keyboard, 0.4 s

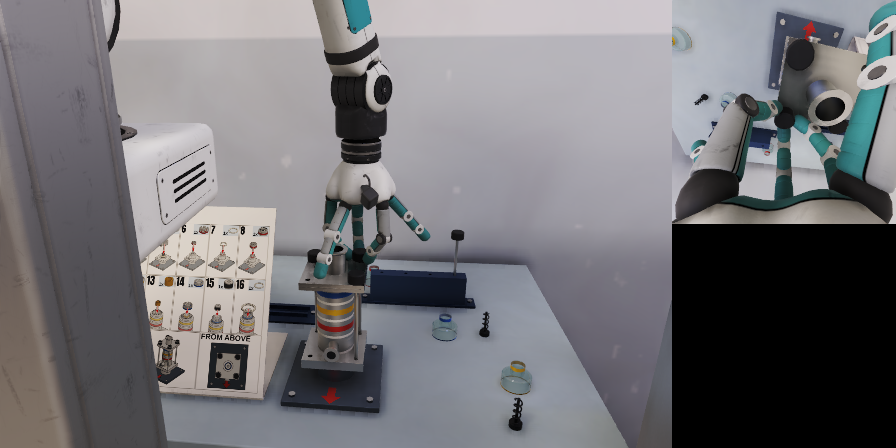R 36 312 740, 0 100 0, -64 0 77, 20, tips 0 -17 146, 109 -35 132, 11 15 146, -11 14 146, -110 -36 132. Base. Camera 520, 0 34 94, 100 1 0

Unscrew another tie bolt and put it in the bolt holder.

> r45 x15 thumb 0 3 -1 index -7 2 5 middle -2 -2 -1 ring 1 -2 -1 little 6 2 5
